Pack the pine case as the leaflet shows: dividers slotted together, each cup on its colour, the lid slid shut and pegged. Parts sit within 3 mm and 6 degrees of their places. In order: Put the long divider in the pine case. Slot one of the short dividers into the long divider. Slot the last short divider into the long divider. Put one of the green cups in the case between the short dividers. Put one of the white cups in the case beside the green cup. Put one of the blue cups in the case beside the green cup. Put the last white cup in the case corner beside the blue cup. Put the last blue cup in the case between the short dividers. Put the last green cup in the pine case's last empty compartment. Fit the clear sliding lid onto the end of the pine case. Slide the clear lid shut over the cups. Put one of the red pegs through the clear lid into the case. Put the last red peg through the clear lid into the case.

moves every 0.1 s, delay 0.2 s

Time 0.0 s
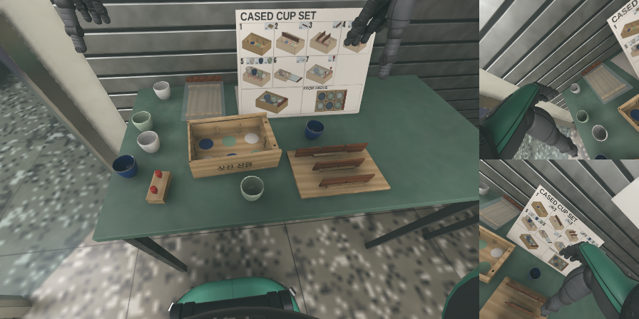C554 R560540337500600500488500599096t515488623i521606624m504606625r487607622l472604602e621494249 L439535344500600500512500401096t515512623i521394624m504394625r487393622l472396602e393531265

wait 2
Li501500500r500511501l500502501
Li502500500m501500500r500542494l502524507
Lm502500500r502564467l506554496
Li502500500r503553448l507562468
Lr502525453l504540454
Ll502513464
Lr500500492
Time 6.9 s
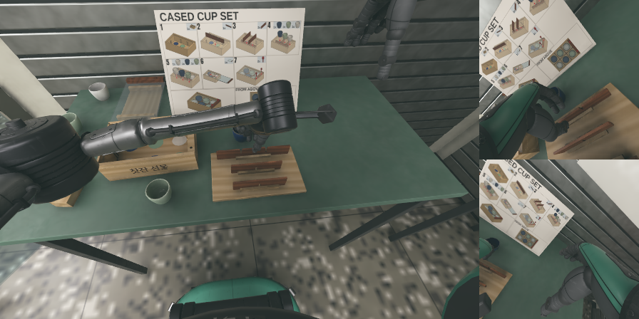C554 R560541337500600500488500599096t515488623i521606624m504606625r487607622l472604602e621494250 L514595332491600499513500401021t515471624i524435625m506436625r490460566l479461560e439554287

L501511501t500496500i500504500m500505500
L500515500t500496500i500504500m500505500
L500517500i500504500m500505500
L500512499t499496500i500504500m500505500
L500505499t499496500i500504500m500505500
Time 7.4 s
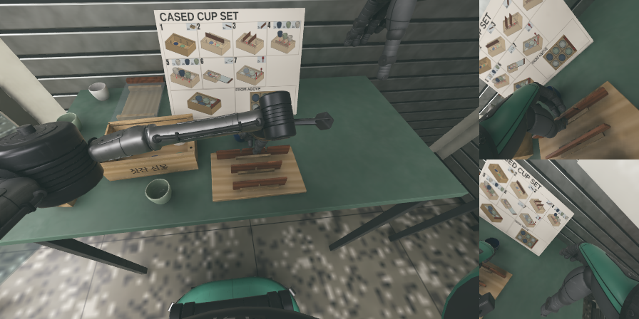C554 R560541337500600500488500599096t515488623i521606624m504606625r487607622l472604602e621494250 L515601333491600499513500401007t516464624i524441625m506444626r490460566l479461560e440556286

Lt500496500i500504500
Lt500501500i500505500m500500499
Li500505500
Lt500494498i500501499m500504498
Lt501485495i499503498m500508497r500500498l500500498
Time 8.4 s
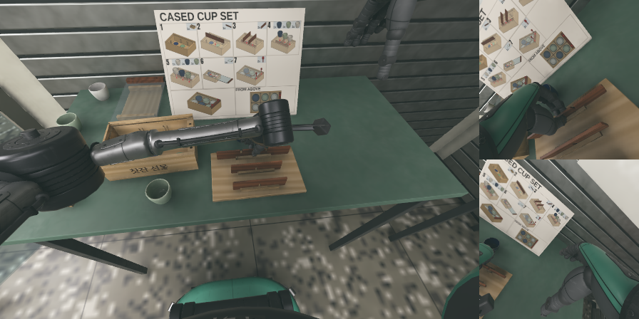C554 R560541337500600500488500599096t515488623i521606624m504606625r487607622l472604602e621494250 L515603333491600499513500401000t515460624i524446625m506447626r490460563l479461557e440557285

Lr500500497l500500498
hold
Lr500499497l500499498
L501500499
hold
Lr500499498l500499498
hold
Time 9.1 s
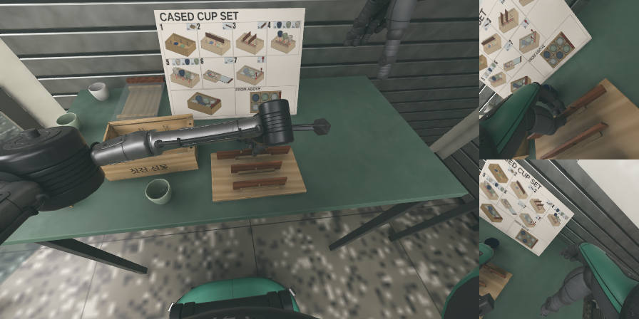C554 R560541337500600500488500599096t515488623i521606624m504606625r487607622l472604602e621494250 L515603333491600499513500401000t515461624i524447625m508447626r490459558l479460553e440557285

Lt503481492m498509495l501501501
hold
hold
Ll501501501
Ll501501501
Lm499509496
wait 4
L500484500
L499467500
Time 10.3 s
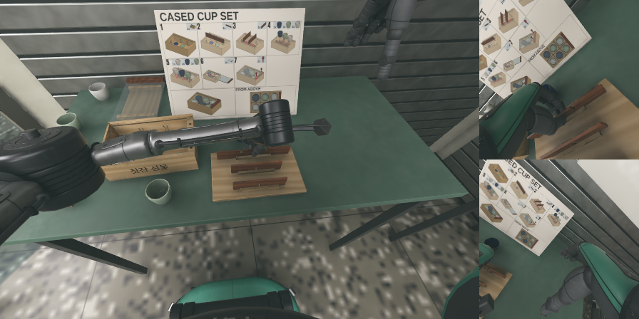C554 R560541337500600500488500599096t515488623i521606624m504606625r487607622l472604602e621494250 L515603332491600499513500401000t515460624i524446625m507446626r491459557l479461554e440557285

L496452500500499500500e497479507
L489450500e492477507
L473460502
L455476503499499501500
L444489503
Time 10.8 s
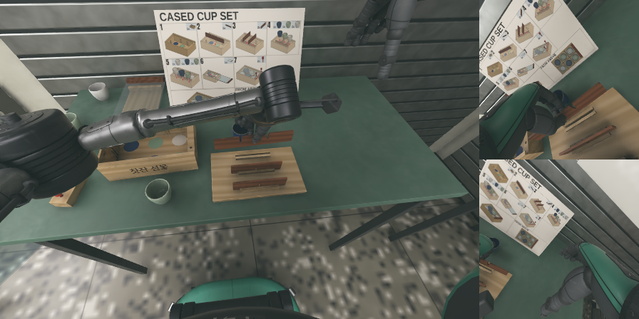C554 R560540337500600500488500599096t515488623i521606624m504606625r487607622l472604602e621494250 L512584332491600499514500401000t515460624i524446625m507446626r491459557l479461554e436549288

L441496502499499501500
L441500502500499502500e452497479
L442501502500499502500e454495477
L442500502e456494474
L442500502499499501500e458496471
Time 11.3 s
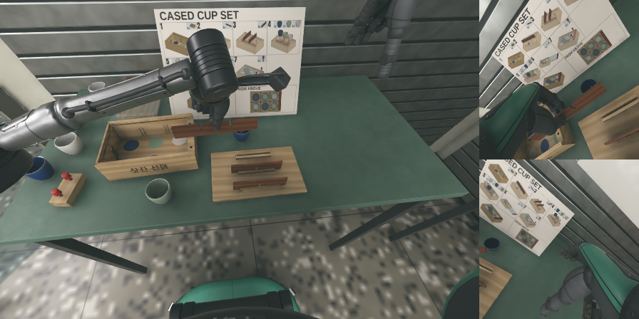C554 R560540337500600500488500599096t515488623i521606624m504606625r487607622l472604602e621494249 L485580333489599499515500401000t515460624i524446625m507446626r491459557l479461554e412548278

L442499502499499501500e462494469
L442500502500498502500e465494467
L443502502e468494466
L448505502500499501500e473494467
L464514502
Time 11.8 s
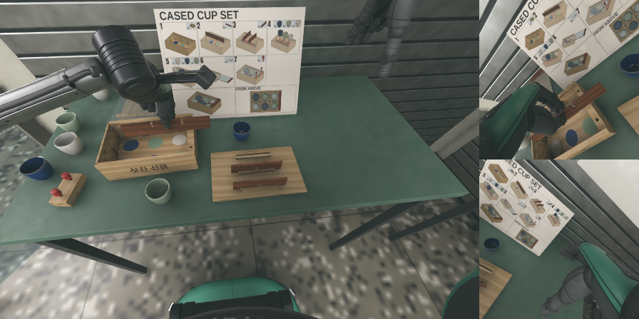C554 R560540337500600500488500599096t515488623i521606624m504606625r487607622l472604602e621494249 L455580334487599498517500401000t515460624i524446625m507446626r491459557l479461554e393545262

L481519501
L494516500
hold
hold
hold
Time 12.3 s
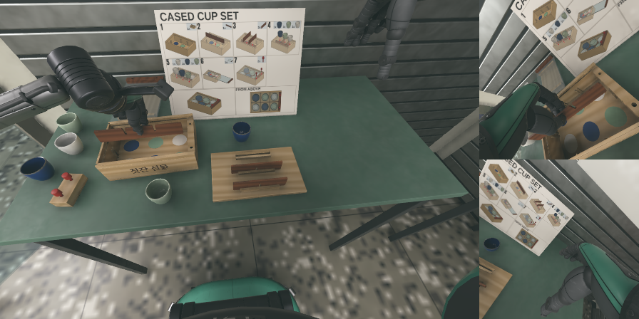C554 R560541337500600500488500599096t515488623i521606624m504606625r487607622l472604602e621494250 L442587335487599498517500402000t515460624i524446625m507446626r491459557l479461554e388545255

hold
L502499500504501502500
L504499501508502504500
L503502500507502503500
L501506500
L499509500
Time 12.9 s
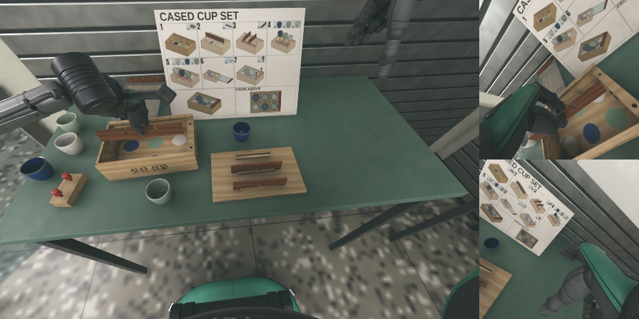C554 R560540337500600500488500599096t515488623i521606624m504606625r487607622l472604602e621494250 L443587335483599505516507402000t515460624i524446625m507446626r491459557l479461554e388546254

L500510500
L503507500
L506503501
L505501501
L502501500500500499500
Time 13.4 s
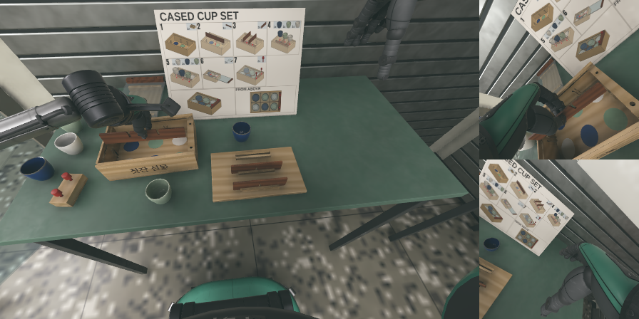C554 R560540337500600500488500599096t515488623i521606624m504606625r487607622l472604602e621494250 L444591335483598506515508402000t515460624i524446625m507446626r491459557l479461554e389548255

L499503500500500498500
L498504500501500497500
L498505499501500497500
L499505499501500497500
hold
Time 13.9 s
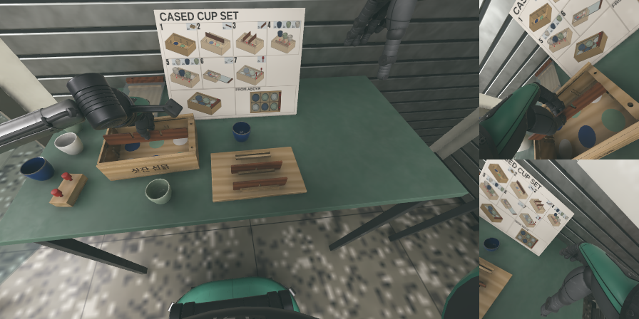C554 R560540337500600500488500599096t515488623i521606624m504606625r487607622l472604602e621494250 L444592336486599506516509402000t515460624i524446625m507446626r491459557l479461554e388548253

hold
L500500500
hold
hold
L500502500
L501504500501500501500
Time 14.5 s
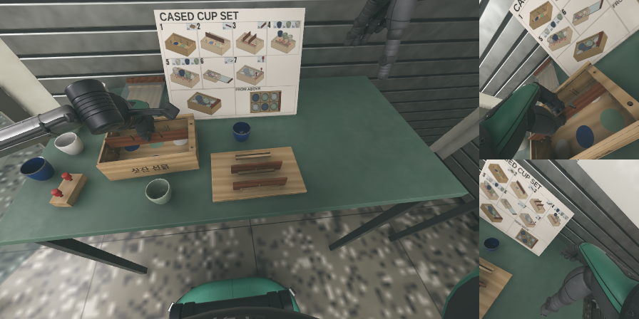C554 R560540337500600500488500599096t515488623i521606624m504606625r487607622l472604602e621494250 L444593335488599507516509402000t515460624i524446625m507446626r491459557l479461554e388549253

L501507499
L501508499
L500506500
L500503500
hold
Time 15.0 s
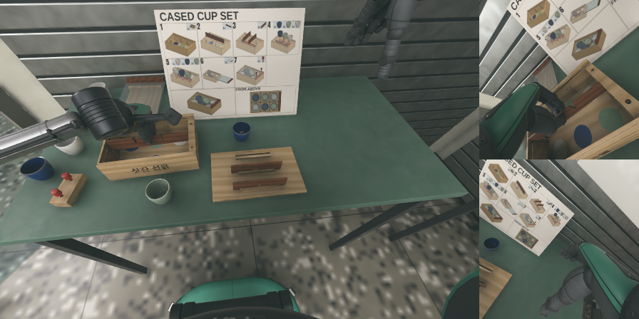C554 R560540337500600500488500599096t515488623i521606624m504606625r487607622l472604602e621494250 L445596335487599508516510402000t515460624i524446625m507446626r491459557l479461554e388550252

hold
hold
L500504499
L500509499
L500513499
L500513500
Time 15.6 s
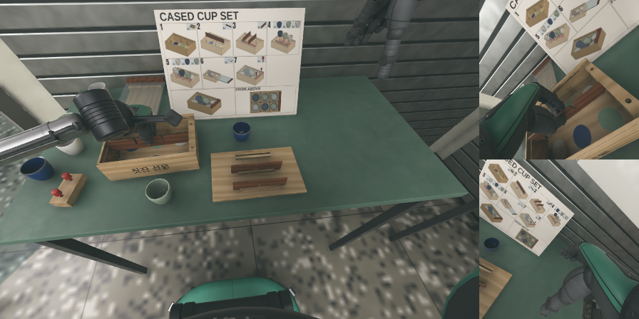C554 R560540337500600500488500599096t515488623i521606624m504606625r487607622l472604602e621494250 L445598335487599508516510402000t515460624i524446625m507446626r491459557l479461554e388550252

L500512500
L500509500
L501505500
Le500497502
hold
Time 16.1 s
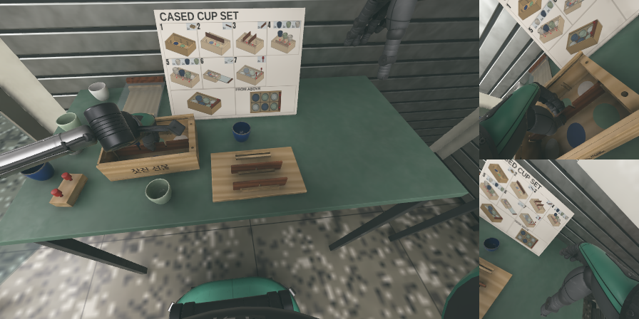C554 R560540337500600500488500599096t515488623i521606624m504606625r487607622l472604602e621494250 L445603335487599508516510402000t515460624i524446625m507446626r491459557l479461554e389552252

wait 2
Lt501491497i499504499m500505498
Lt501500500i500501500m500501500
Lt500501500i500499500m500499500
Lt500501500i500498500m500498500
Lt500502499i500498499m500498499
Lt500502500i500497500m500497500
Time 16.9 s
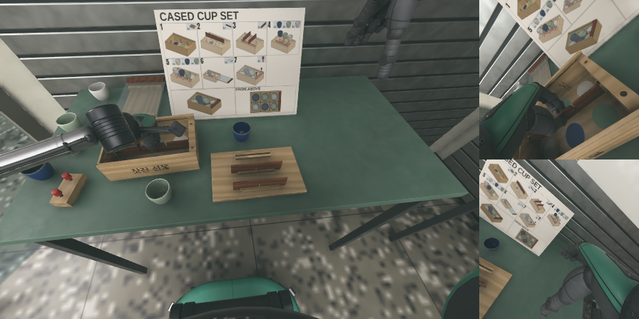C554 R560540337500600500488500599096t515488623i521606624m504606625r487607622l472604602e621494250 L445604335487599508516510402003t515462624i524444626m507445626r491459557l479461554e389551252

Lt500505500i500496500m500495499r500500503l500500502
Lt500504500r500501504l500500503
Lt500503500r499499505
Lr499501505
L500495500m499500500r500501504l500500502
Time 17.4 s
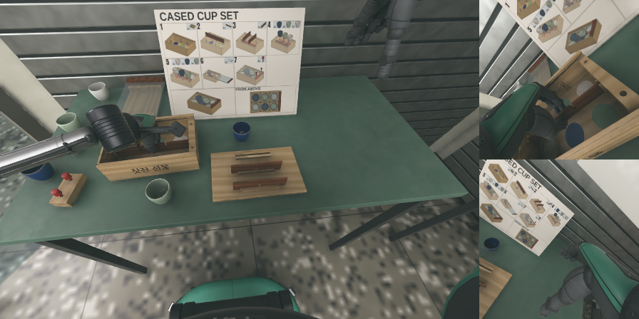C554 R560540337500600500488500599096t515488623i521606624m504606625r487607622l472604602e621494250 L445604335487599508516510402012t515466624i524440625m507439625r490459560l479461556e389551252

L500488500r500501503
L500479500r500500502l500500502
L500474500r500500502
L499477500
L499487499l500499501
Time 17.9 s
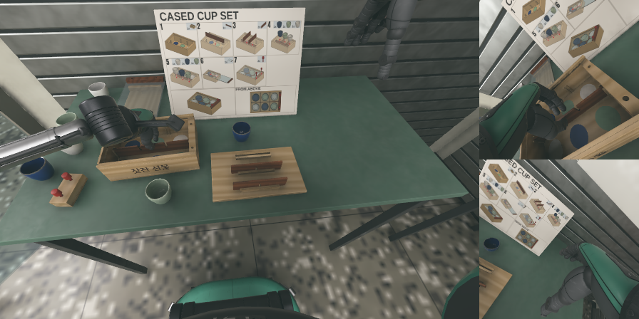C554 R560540337500600500488500599096t515488623i521606624m504606625r487607622l472604602e621494250 L445597335487599508516510402013t515467624i524440625m506439625r490460565l479462559e388549253

hold
L500500500
hold
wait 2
L504484500499500500500t500505501i500495500m500495500
L509468499
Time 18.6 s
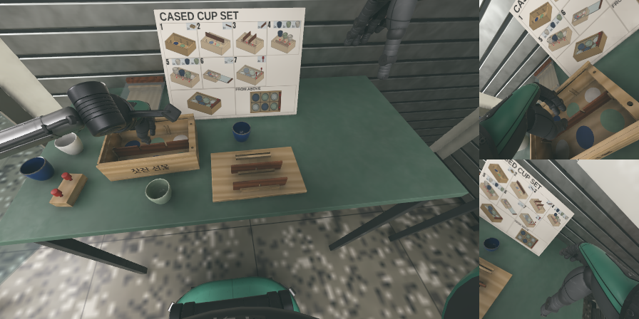C554 R560540337500600500488500599096t515488623i521606624m504606625r487607622l472604602e621494250 L445594335487599508516510402013t515467624i524440625m506439625r490460566l478461560e388548253

L523459498498501499500
L538464496497501499500e518492530
L550473494496501499500t500501500e527495537
L556484491497501499500e533499538
L558494489497501499500e537504536
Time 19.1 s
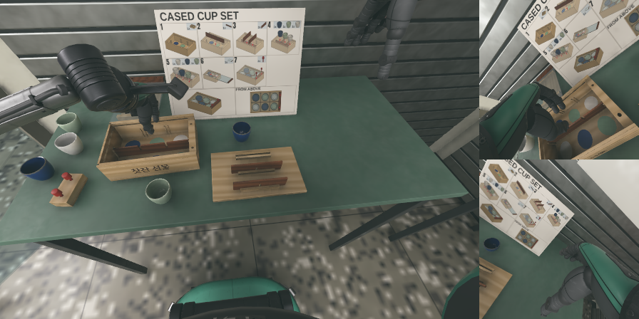C554 R560540337500600500488500599096t515488623i521606624m504606625r487607622l472604602e621494250 L456579334489599505515507401022t515471625i524435625m506434625r490460566l478461560e395545264

L558500487498501499500e540505533
L558504486498500499500e543506529
L557508484498500499500e544507525
L556513482e545509521
L554517481499501499500e544511517
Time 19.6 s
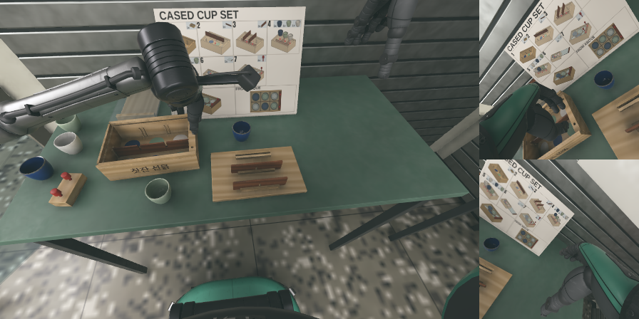C554 R560540337500600500488500599096t515488623i521606624m504606625r487607622l472604602e621494249 L485577328490600500514502401023t515472625i524435625m506434625r490460566l478461560e415548280

L550522482e541512512
L543528484e535508509
L527530490499500500500e521501505
L512528495e508501501
L502517499
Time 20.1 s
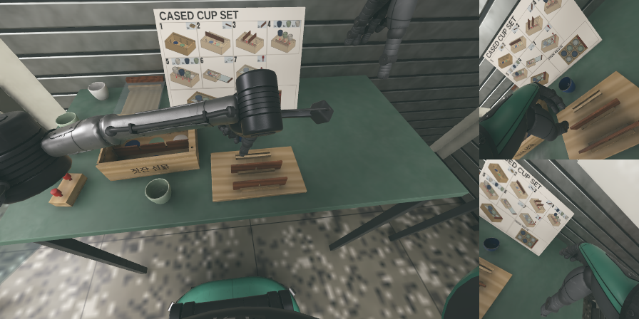C554 R560540337500600500488500599096t515488623i521606624m504606625r487607622l472604602e621494249 L509588320491600499513500401023t515472625i524435625m506434625r490460566l478461560e433551286

L500508499
hold
hold
hold
L500507500t500494500i500505500m500505500
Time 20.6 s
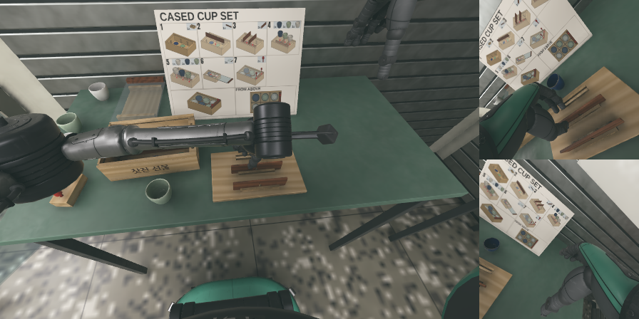C554 R560541337500600500488500599096t515488623i521606624m504606625r487607622l472604602e621494250 L511595319491600498513500401023t515472625i524435625m506434625r490460566l478461560e434552286

L500514499
L500520499501500499500t500494500i500506500m500505500
L500518499t500494500i500506500m500505500
L499512499t500495500i500506500m500505500
Lt500495500i500506500m500505500
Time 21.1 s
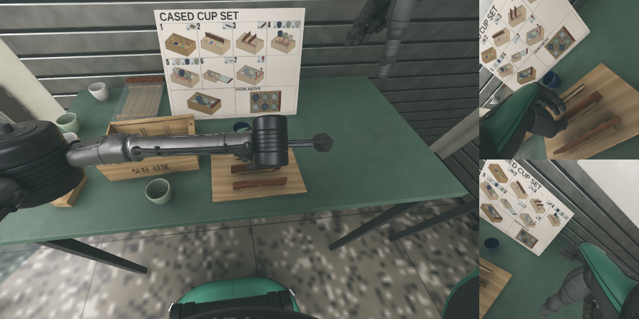C554 R560541337500600500488500599096t515488623i521606624m504606625r487607622l472604602e621494250 L511601319492600499513500401010t515465625i524441626m506440625r490460566l478461560e433555285

Lt500494500i500506500m500505500
Li500501500m500505500
Lt500497499i499503499m500501499
Lt501490496i498506497m500503497r500500499l501500499
Lt502482493i497510496m500507496r500500497l501500497
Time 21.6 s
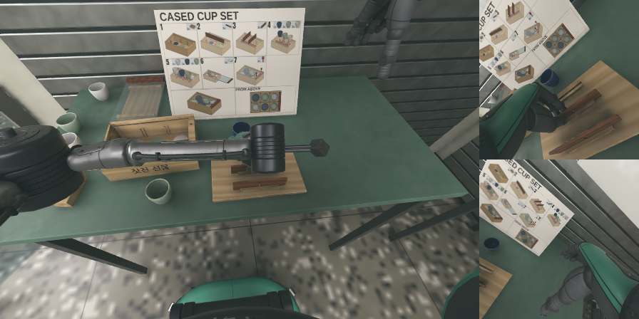C554 R560540337500600500488500599096t515488623i521606624m504606625r487607622l472604602e621494250 L511602319492600499513500401001t515461626i524445626m506445626r490460566l478461560e433556284

Lt502478490i497512495m500509495
Lt502479491r500500497
Lr500500497l500500498
Lt502480492l500500498
Lr500500497l501499498
Lr500500497l501499498
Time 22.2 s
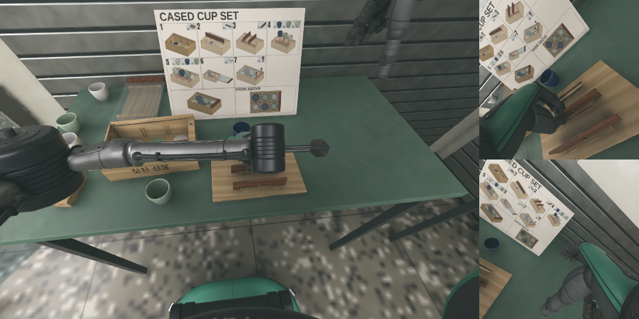C554 R560541337500600500488500599096t515488623i521606624m504606625r487607622l472604602e621494250 L511602319492600499513500401000t515459624i524446626m507446625r490460561l479460555e433556284

Ll502502500
Ll501502500
hold
Ll501501501
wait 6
L500484500
L500468500e501486506
L498453501500502500500e498478507
L493450503500505501500
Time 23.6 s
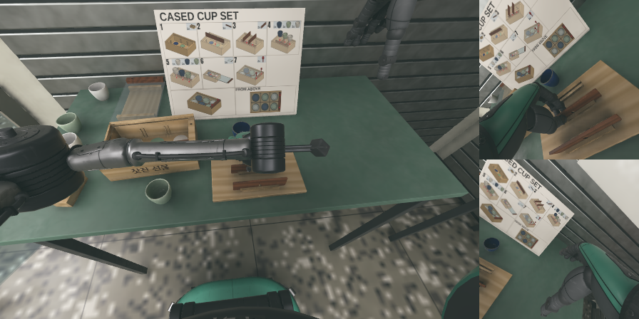C554 R560541337500600500488500599096t515488623i521606624m504606625r487607622l472604602e621494249 L511599319492600499513500401000t515459624i524446626m507446625r491460559l480462555e433554285

L484459506500511501500
L477475509500517501500
L473488511500520500500
L472495511501520500500
L472499511501520500500
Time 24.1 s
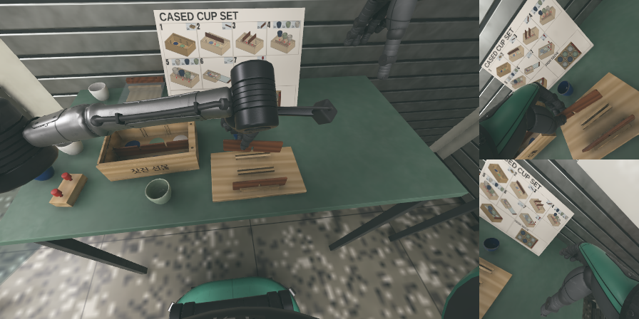C554 R560541337500600500488500599096t515488623i521606624m504606625r487607622l472604602e621494250 L504580322491600501496501400000t515459624i524446626m507446625r491460559l480462555e421545284

L473500511501520501500
L473500511501520501500
L473500510501520501500
L472500510500520500500e470493477
L472500511500520500500
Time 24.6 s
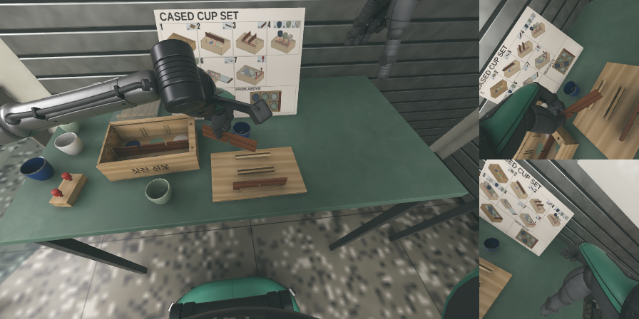C554 R560540337500600500488500599096t515488623i521606624m504606625r487607622l472604602e621494250 L491580327491599506462502408000t515459624i524446626m507446625r491460559l480462555e404544273

L472500512501520500500
L473499511501520501500
L473500511501520501500
L473500511501520500500
L472500511501520500500
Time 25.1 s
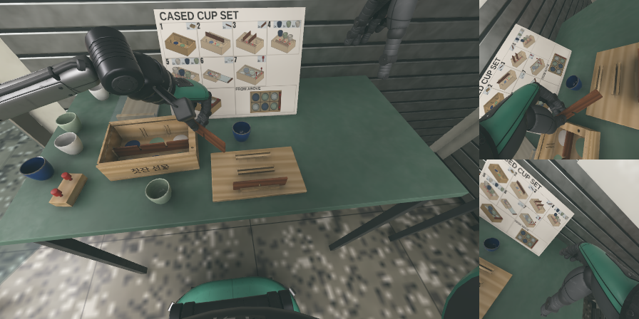C554 R560540337500600500488500599096t515488623i521606624m504606625r487607622l472604602e621494249 L477580333492599510432502426000t515459624i524446626m507446625r491460559l480462555e393542263

L472500511501521501500
L473500511501521501500
L473500511500520501500
L473500511500520501500
L474500511501520501500
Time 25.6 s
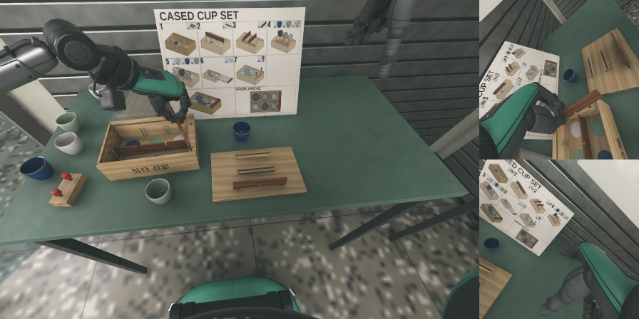C554 R560540337500600500488500599096t515488623i521606624m504606625r487607622l472604602e621494249 L463580338496599514411502454000t515459624i524446626m507446625r491460559l480462555e390542259

L478506509501517501500
L483511506501513501500
L491509503
hold
hold
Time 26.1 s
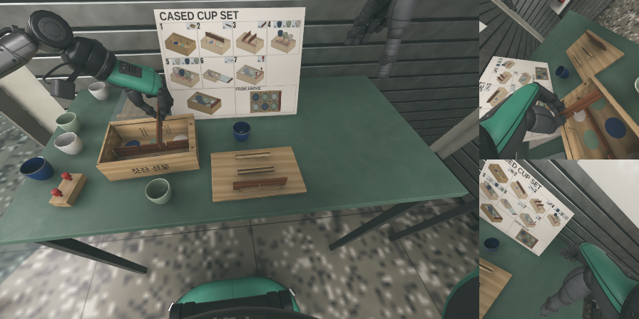C554 R560540337500600500488500599096t515488623i521606624m504606625r487607622l472604602e621494249 L452583343498599516402501481000t515459624i524446626m507446625r491460559l480462555e391544260

L500500500500500500500
L500500500
hold
L500502499500499500500
L499505498500497500500
L499509498
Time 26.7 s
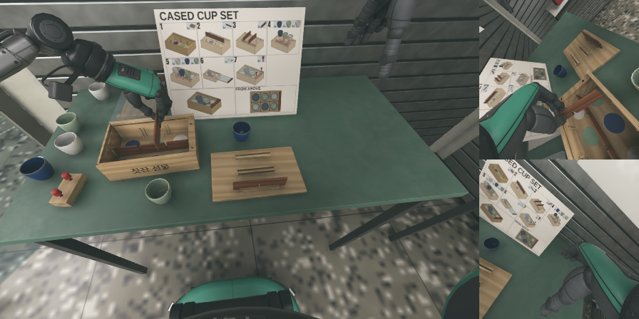C554 R560540337500600500488500599096t515488623i521606624m504606625r487607622l472604602e621494249 L452583343498599516402501481000t515459624i524446626m507446625r491460559l480462555e391544260

L499511499500498500500
L500509498
L501505495e497498497
L501502495499500500500
L500501497
